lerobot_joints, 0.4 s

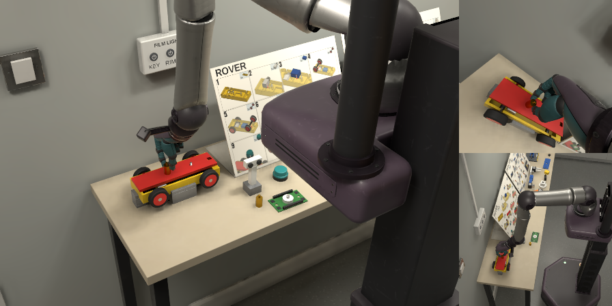R joints -26 78 -2 93 28 -28 -3, 538 179 91, 0 1 -100, 100 0 0, 0, tips 7 38 123, 19 59 126, 7 45 70, -10 41 63, -22 40 56. Torso joints 935. Base. Camera -474 589 884, 71 -41 -57, -51 -86 -1
{"j1.pos": -26.3, "j2.pos": 77.8, "j3.pos": -2.4, "j4.pos": 93.4, "j5.pos": 28.4, "j6.pos": -28.4, "j7.pos": -2.8, "grip.pos": 0, "thumb_x.pos": 7.4, "thumb_y.pos": 37.6, "thumb_z.pos": 122.8, "index_x.pos": 19.5, "index_y.pos": 59.5, "index_z.pos": 125.9, "middle_x.pos": 6.7, "middle_y.pos": 44.7, "middle_z.pos": 69.7, "ring_x.pos": -9.8, "ring_y.pos": 40.7, "ring_z.pos": 63.0, "little_x.pos": -21.8, "little_y.pos": 40.4, "little_z.pos": 56.5, "t1.pos": 935.5, "forward.pos": 0.0, "left.pos": 0.0, "turn_left.pos": 0.0}

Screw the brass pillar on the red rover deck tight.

{"j1.pos": -26.6, "j2.pos": 77.8, "j3.pos": -2.5, "j4.pos": 93.5, "j5.pos": 29.0, "j6.pos": -28.2, "j7.pos": -2.9, "grip.pos": 11, "thumb_x.pos": 17.7, "thumb_y.pos": 29.7, "thumb_z.pos": 123.9, "index_x.pos": 14.4, "index_y.pos": 65.7, "index_z.pos": 125.9, "middle_x.pos": 6.7, "middle_y.pos": 44.7, "middle_z.pos": 69.0, "ring_x.pos": -9.8, "ring_y.pos": 40.7, "ring_z.pos": 62.3, "little_x.pos": -21.6, "little_y.pos": 40.4, "little_z.pos": 56.5, "t1.pos": 935.6, "forward.pos": -0.2, "left.pos": 0.0, "turn_left.pos": 0.0}
